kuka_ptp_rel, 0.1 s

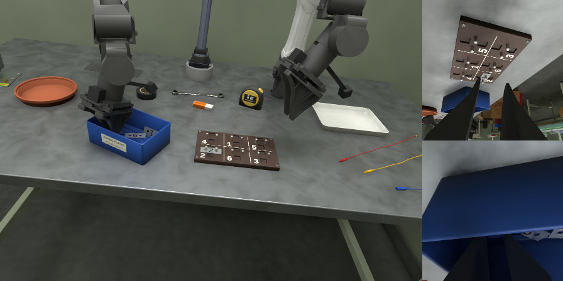R joints 25 33 84 52 106 43, 451 -141 819, 28 -18 -94, 35 93 -8, 19. L joints -3 4 103 58 60 -77, 405 272 915, 25 -49 -84, 96 26 13, 28. Camera 1008 119 1228, -82 -3 -58, -12 99 11

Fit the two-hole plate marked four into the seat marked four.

R: PTP_REL {A1 0.00, A2 -0.01, A3 -0.26, A4 0.54, A5 0.00, A6 0.00}
R: GRIP(13.8)
